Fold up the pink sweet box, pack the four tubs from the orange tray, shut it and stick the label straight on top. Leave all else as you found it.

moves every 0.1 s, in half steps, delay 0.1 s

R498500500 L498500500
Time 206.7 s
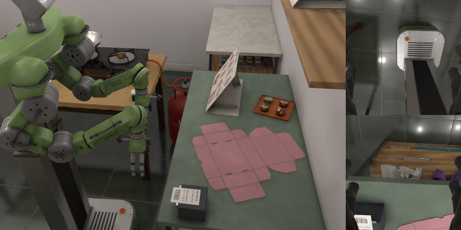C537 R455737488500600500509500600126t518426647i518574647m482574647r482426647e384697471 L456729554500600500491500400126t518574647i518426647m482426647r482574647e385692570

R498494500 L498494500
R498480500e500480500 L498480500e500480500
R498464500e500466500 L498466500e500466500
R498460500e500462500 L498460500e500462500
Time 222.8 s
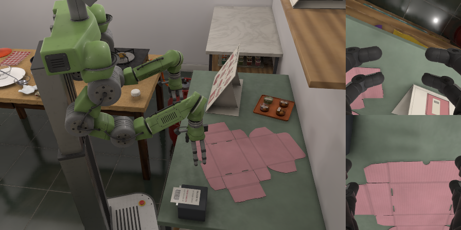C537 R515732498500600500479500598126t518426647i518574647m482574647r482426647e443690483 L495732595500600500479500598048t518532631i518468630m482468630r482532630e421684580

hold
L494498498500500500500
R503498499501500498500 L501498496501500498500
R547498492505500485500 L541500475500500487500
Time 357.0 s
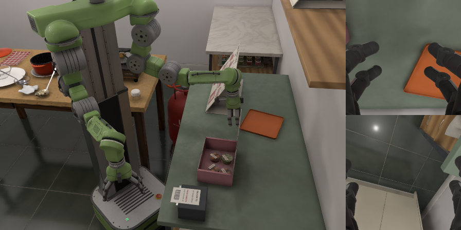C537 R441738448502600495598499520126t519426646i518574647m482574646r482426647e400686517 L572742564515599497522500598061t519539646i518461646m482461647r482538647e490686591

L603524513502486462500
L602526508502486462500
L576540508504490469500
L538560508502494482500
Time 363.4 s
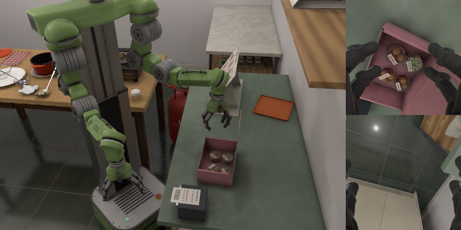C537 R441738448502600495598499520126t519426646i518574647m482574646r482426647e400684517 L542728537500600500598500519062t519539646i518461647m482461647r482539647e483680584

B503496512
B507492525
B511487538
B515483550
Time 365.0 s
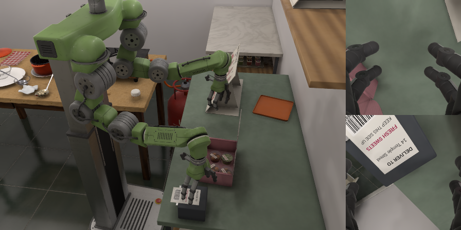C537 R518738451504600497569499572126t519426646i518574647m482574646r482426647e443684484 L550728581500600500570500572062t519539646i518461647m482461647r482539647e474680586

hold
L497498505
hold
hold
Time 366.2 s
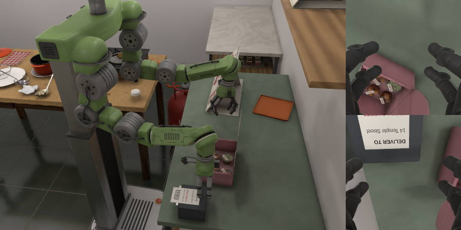C537 R523735454504600505510495599100t519442647i518557647m482556647r482443647e450684482 L554730564490599493598511517062t519539646i518461647m482461647r482539647e484680582

R511490507506434499500t500506500i500489500m500488500r500511500 L565478457503548490500
R511488509506434499500t500507500i500489500m500488500r500511500 L580468465506540483500
R513490508506434499500t500508500i500489500m500489500r500511500 L583466470507534481500
R513488508504434499500t500509500i500495500m500495500r500510500 L552476485504520485500
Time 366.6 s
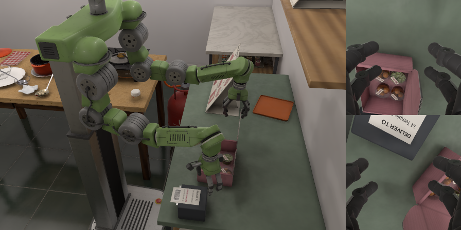C537 R526733456500599510461491591079t519449647i518544647m482541647r482456647e455683479 L569725554495600499598505481062t519539646i518461647m482461647r482539647e497677576

R511488509504434499500t500509500i500495500m500496500r500505500 L518490496501506492500
R510488511506434499500t500509500i500496500r500503500 L499498504
R513486508504436499500t500499500i500497500m500497500r500503500
R538480501497444496500t500505499i500488498m500489498r500512498 L496498503
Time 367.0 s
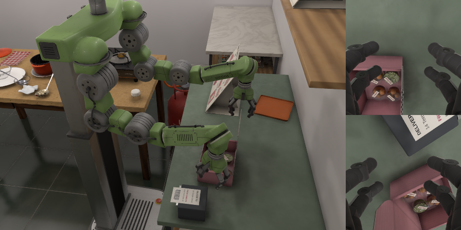C537 R529731457494599513421488561061t519460647i518538647m482536647r482463647e460682478 L574723553500600500597500475062t519539646i518461647m482461647r482539647e501676573

R568472493491452491500t500502500i500499500m500499500r500501500
R585468486484460488500t500506499i500493499m500495499r500505499
R587468484484466486500t500502501i500504501m500505501r500494501
R555476490488480490500t500501500r500496500
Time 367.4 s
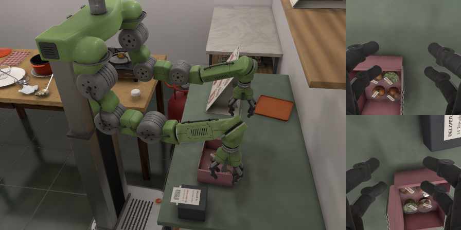C537 R544725455497600504405496530052t519463646i518532646m482531646r482469646e472679476 L574723553500600500597500476062t519539646i518461647m482461647r482539647e501677573

R516488498495494495500
hold
hold
Rm500501500
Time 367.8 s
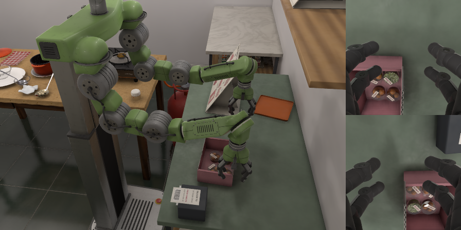C537 R549723454500600501403500524056t519464646i518535647m482535647r482464646e477679476 L574723553500600500597500476062t519539646i518461647m482461647r482539647e501677573

hold
L500500502
R498500500
hold
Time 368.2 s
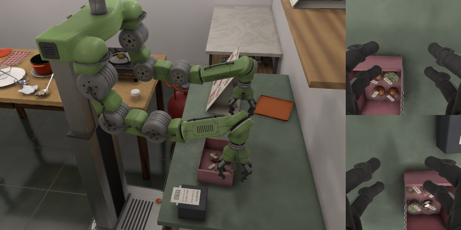C537 R549723454500600500403500524056t519464646i518535647m482536647r482464646e477679476 L574723553500600500597500476062t519539646i518461647m482461647r482539647e501677573

hold
hold
hold
R505500520506500499500t500505500i500495500m500495500r500505500 L493500481494500503500t500495500i500505500m500505500r500495500
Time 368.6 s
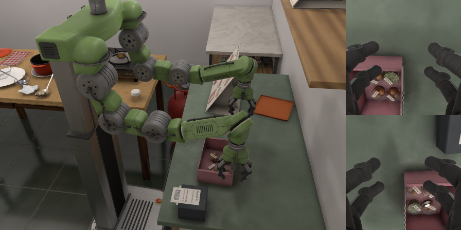C537 R549723454500600500403500524056t519464646i518535647m482536647r482464646e477679476 L574723553500600500597500476062t519539646i518461647m482461647r482539647e501677574

R509500537512500498500 L491500461488500504500
R512498543514500496500t500505500i500495500m500495500r500505500 L489500453486500504500t500495500i500505500m500505500r500495500
R510498543514500496500t500505500i500494500m500495500r500505500 L487498451486500504500t500496500i500505500m500505500r500495500
R510498543514500498500t500505500i500494500m500495500r500505500 L487498451486500504500t500495500i500505500m500505500r500495500
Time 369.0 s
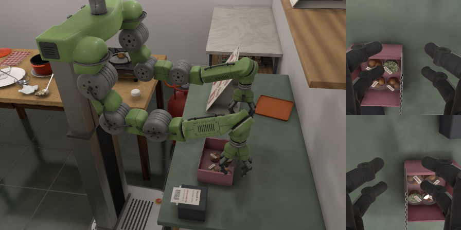C537 R552724462502600508403500524046t519469646i518531647m482531647r482469646e477678477 L572724545497600492597501476052t519533646i518466647m482466647r482534647e501676572

R510498539512500498500t500505500i500494500m500495500r500505500 L488498457488500504500i500505500m500505500r500495500
R505498523508500497500t500505500i500494500m500495500r500505500 L492498475492500501500t500496500i500505500m500505500r500495500
R499498510t500504500i500494500m500495500r500505500 Lt500496500i500505500m500505500r500495500
Rt500505500i500494500m500495500r500505500 Lt500496500i500506500m500505500r500495500
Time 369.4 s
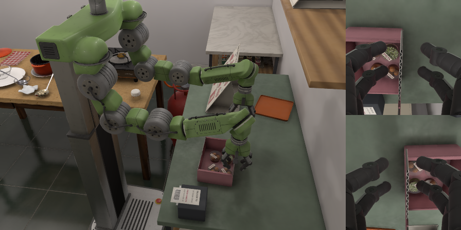C537 R554724468503599515403499524032t519475646i518523647m482525647r482475646e478677478 L571723537495599485597501476041t519528646i518471647m482472647r482528647e501675570

Rt500504500i500494500m500495500r500505500 Lt500496500i500506500m500505500r500495500
Rt500504500i500494500m500495500r500505500 Lt500496500i500506500m500505500r500495500
Rt500504500i500494500m500495500r500505500 Lt500496500i500506500m500505500r500495500
Rt500504500i500494500m500495500r500505500 Lt500496500i500506500m500505500r500495500
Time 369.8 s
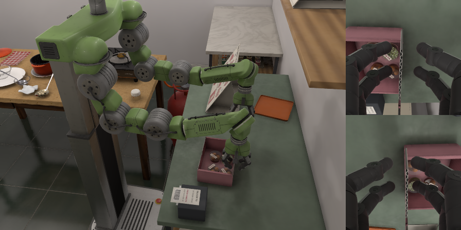C537 R553723469503599516403499524020t519480646i518516647m482519647r482481646e478677478 L571723537496599485597501476029t519523646i518478647m482478647r482522647e501675570

Rt500504500i500494499m500495500r500505500 Lt500496500i500506500m500505500r500495500
Rt500504500i500494499m500495500r500505500 Lt500496500i500506500m500505500r500495500
Rt500504500i500494500m500494500r500505500 Lt500496501i500506500m500505500r500495500
Rt500504500i500495500m500494500r500505500 Lt500496501i500506500m500505500r500495500
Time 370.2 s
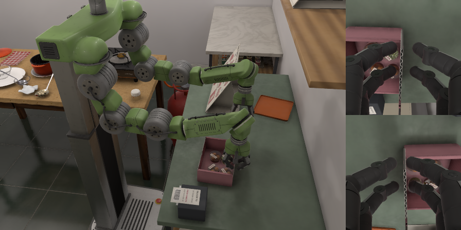C537 R553724468503599516403499524009t519485646i518510647m482514647r482486647e478677478 L571723537496599485597501476017t519518646i518485647m482483647r482517647e501675571

Rt500504500i500497500m500494500r500505500 Lt500495500i500506500m500505500r500495500
Rt500504500i500500499m500494499r500505500 Lt500494500i500506500m500505500r500495500
Rt500504500m500495499r500505500 Lt500494500i500506500m500505500r500495500
Rt500505500m500499500r500501500 Lt500495500i500505500m500506500r500495500
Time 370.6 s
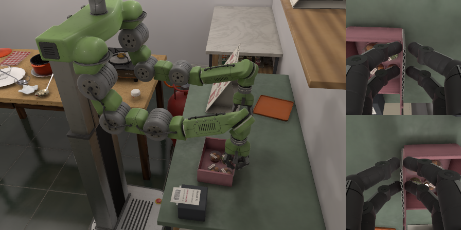C537 R553723468503599516403499524002t519490646i518508647m482508647r482491647e478677478 L571723537496599485597501476004t519512647i518491647m482489647r482511647e501675571

Rt500504498i500491496m500492496r500508496 Lt500494500i500501500m500506500r500494500
Rt500513493i500476488m500477487r500522488 Lt500495498i500509496m500507497r500493497
Rt500522486i500464477m500464476r500534477 Lt500485492i500524487m500521488r500479488
R498498500t500524485i500463475m500463474r500537474 Lt500477485i500537475m500533477r500467477
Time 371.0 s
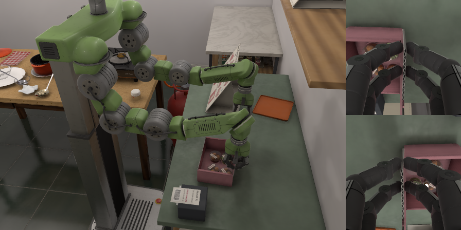C537 R553724469503599516403499524000t519493646i518506646m482506646r482493646e478678478 L571723537496599485597501476000t519508647i518493647m482492647r482507647e501675571

Ri500465475 Lt500474483i500539471m500536474r500464474
R496496501i500465476 L496496501
R496494501 Li500538472r500465475
R496496501 L496496501
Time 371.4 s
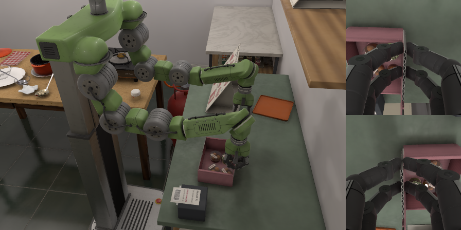C537 R553723468503599516403499524000t519493645i518505645m482506646r482493646e478678478 L571723537496599485597501476000t519507646i518495647m482494646r482506646e501675570

hold
hold
R483498506499526494500 L482498502497474494500
R469500512498552488500 L466500505494448489500
R460500516500560488500 L456500506492440489500
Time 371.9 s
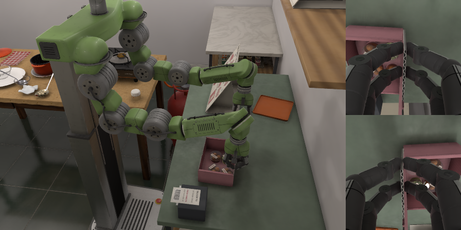C537 R553723469506599515405501532000t519493645i518505645m482506646r482493646e475679479 L570723537498599485599499483000t519507646i518495647m482494646r482506646e498677571

R462498517502562488500 L458498502492440489500
R472502518503564490500 L467502497493438493500
R480504519505562493500 L475506493492438497500
R485506520507562495500 L477506491492438497500
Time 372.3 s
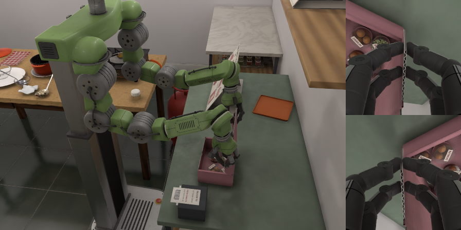C537 R545723472521597508430509571000t519493646i518505645m482506646r482494646e461686484 L562723538514597483595491529000t519507646i518495646m482494646r482506646e484683575

R485504520507562493500 L476506489492438497500
R483502523507562491500 L474504487489438495500
R483502525509562489500 L472502488487438494500
R485502524508560487500 L474504487487438494500
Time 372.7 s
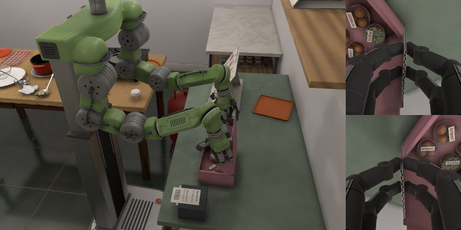C537 R543725476528596501471507595000t519493646i518505645m482506646r482494646e452688488 L558725535524596486571492570000t519507646i518495646m482494646r482506646e475686576

R487504524508560487500 L476506485485440492500
R489506524510560486500 L479508483482440490500
R489508524510558482500 L480512485482444488500
R478518519504536471500 L473520494485464478500
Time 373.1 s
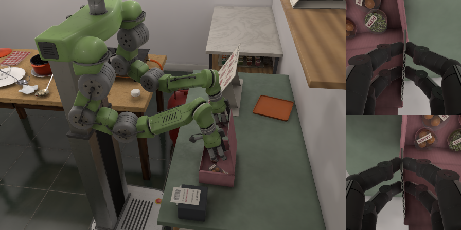C537 R540726481536593492516502599000t518493646i518505645m482506646r482494646e444690491 L553726532536593490532498595000t519507646i518495646m482494646r482506646e467688577

R467526513497514462500 L464528505487486465500
R461528509490502457500 L461532509488498457500
R463532507488498457500 L463536511490502455500
R469536506486494458500 L467540513494506456500
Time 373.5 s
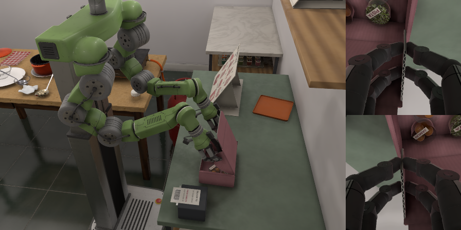C537 R535731484556581484532496595000t518493646i518505645m482506646r482494646e425697492 L547730532557581487517504599000t519507646i518495646m482494646r482506646e452695586

R472538504484494458500t500524485i500466477r500535475 L474544514496508456500
R476542501482494458500 L478546513496508456500
R478540501483492462500 L479542511496508458500
R484524502489494477500 L485528506498504474500
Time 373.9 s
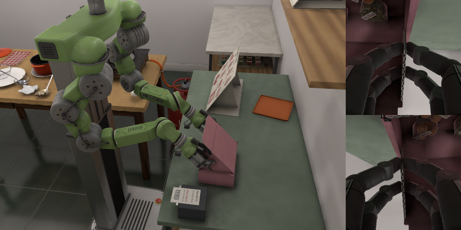C537 R530738485579558479527498596000t518493646i518505645m482506646r482494646e404702490 L542738534579558481522502597000t519507646i518495646m482494646r482506645e437701599

R494508501497498490500 L493514505501502490500
hold
hold
R500500500 L500504502
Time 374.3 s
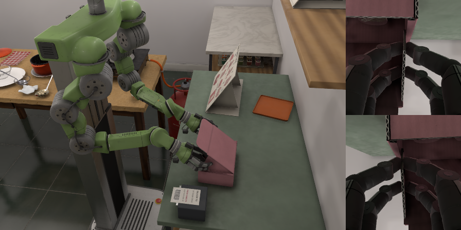C537 R528741485585549479524500597000t518493645i518505645m482506646r482494646e399703489 L541741534585548478525500597000t519507646i518495646m482494646r482506646e434703603

hold
R498498500500500502500t500513493i500481490m500480489r500520489
R496496501501500506500t500499500i500499500m500499500r500501500
Ri500501500m500501500r500499500
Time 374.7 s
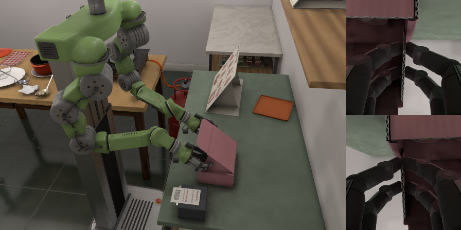C537 R528741485584549479524500597000t518493646i518505646m482506646r482494646e399703489 L541741534585549478524500597000t519507646i518495646m482494646r482506646e434703603

R498498500502500502500t500499500i500502500m500501500r500499500
Rt500499499i500502499m500501499r500499499
Rt500498499i500502499m500502499r500498499
R479488507501500508500t500493500i500508500m500509500r500492500e489498495
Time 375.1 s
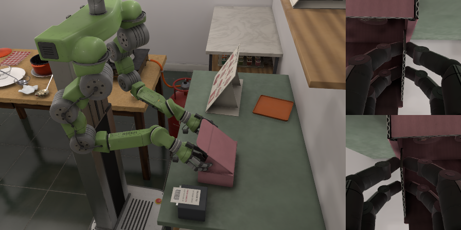C537 R528741485583551480524499597002t518489646i518508646m482509647r482491646e399703489 L541741534585549478525500597000t519507646i518495646m482494646r482506646e434703603

R446466516505500520500i500508501m500509500e470496488 Le500502500
R437462509505500523500t500496501i500507501m500506501e466496491 Le500498500
R458478490502500516500
R482494458504502518500
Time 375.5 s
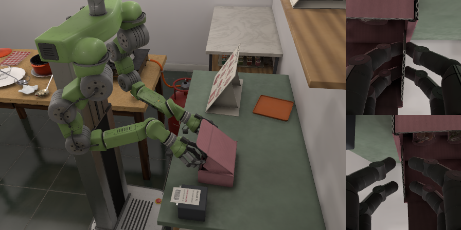C537 R519736487577560481524500597016t518483646i518515646m482517646r482484646e394702487 L540741534585549479525500597000t519507646i518495646m482494646r482506646e434703603

R492500426508502531500
R499494417512502545500
R508484430517506550500
R515458451526524545500 Lt500476485r500466476
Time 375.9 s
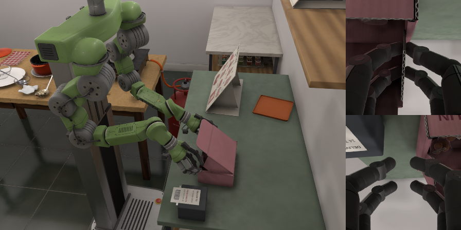C537 R516735473562577484525499597017t518483646i518516646m482517647r482483646e402701496 L540741535585549479524500597000t519507646i518495646m482494646r482506646e434703603

R521422475533546534500
R520412497534562524500
R519426518532570514500
R517448536529574508500
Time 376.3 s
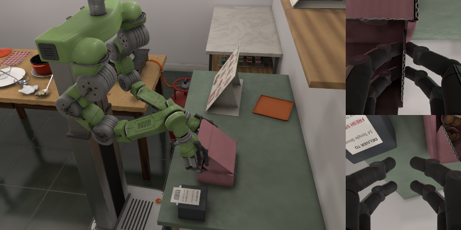C537 R519723467537592490554487583017t518483646i518516646m482517647r482483646e426693492 L541741535585549479524500597000t519507646i518495646m482494646r482506646e434703603

R517464546527574504500
R515472550527574502500
R515474552526574500500
R517480566522568501500
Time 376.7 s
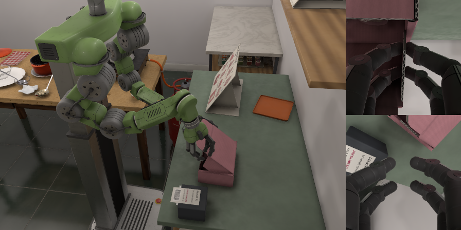C537 R522714476529595492589476538017t518483646i518516646m482517647r482483646e435685491 L540741535585549479524500597000t519507646i518495646m482494646r482506646e434703603

R521492594518558501500
R523500610516550500500
R522502612514546500500
R511510593510532501500
